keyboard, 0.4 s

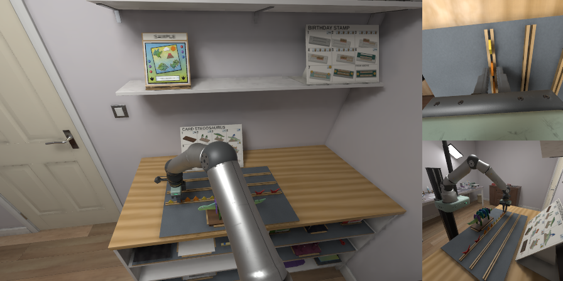R -171 732 554, 0 100 0, -12 0 99, 15. Base. Camera 1603, 0 55 84, 100 0 0

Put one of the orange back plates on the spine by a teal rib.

> f3 q1 j1 x15
